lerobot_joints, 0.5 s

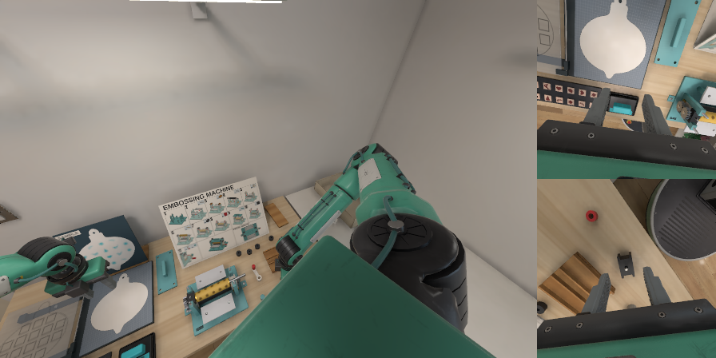R joints 60 64 -122 122 38 -54 36, 293 -323 60, 0 0 -100, -69 72 0, 47. L joints 92 30 -119 91 -90 62 44, 610 159 224, 1 0 -100, -29 -96 0, 47. Torso joints 865. Base. Camera 117 -59 844, 54 -52 -66, -69 -73 0
{"right_j1.pos": 60.2, "right_j2.pos": 64.5, "right_j3.pos": -121.9, "right_j4.pos": 122.4, "right_j5.pos": 38.2, "right_j6.pos": -53.5, "right_j7.pos": 36.5, "right_grip.pos": 43, "left_j1.pos": 91.7, "left_j2.pos": 30.1, "left_j3.pos": -118.5, "left_j4.pos": 91.3, "left_j5.pos": -89.8, "left_j6.pos": 61.8, "left_j7.pos": 44.3, "left_grip.pos": 42, "t1.pos": 865.0, "forward.pos": 0.0, "left.pos": 0.0, "turn_left.pos": 0.0}

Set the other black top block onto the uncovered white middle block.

{"right_j1.pos": 57.1, "right_j2.pos": 61.9, "right_j3.pos": -121.4, "right_j4.pos": 118.4, "right_j5.pos": 36.1, "right_j6.pos": -51.7, "right_j7.pos": 38.4, "right_grip.pos": 18, "left_j1.pos": 91.7, "left_j2.pos": 30.1, "left_j3.pos": -118.5, "left_j4.pos": 91.3, "left_j5.pos": -89.8, "left_j6.pos": 61.8, "left_j7.pos": 44.4, "left_grip.pos": 42, "t1.pos": 865.1, "forward.pos": 0.0, "left.pos": -0.1, "turn_left.pos": 0.0}
